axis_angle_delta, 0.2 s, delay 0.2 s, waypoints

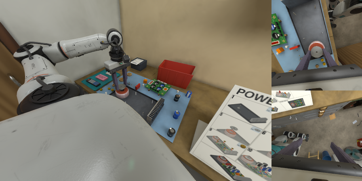R 275 -416 216, 0 0 -100, 0 -100 0, 128. L 273 484 92, 0 0 -100, -98 -22 0, 53. Base. Head 58 42. Camera 115 71 441, 40 63 -67, 84 -54 0

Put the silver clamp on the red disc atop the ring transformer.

right position: 0.0 0.0 0.0
left position: 0.0 0.0 -1.4; rotation: -0.35 -0.29 -0.89 0.3; gripper: 4.3
base: 0.0 0.0 0.0
head: -0.1 0.0
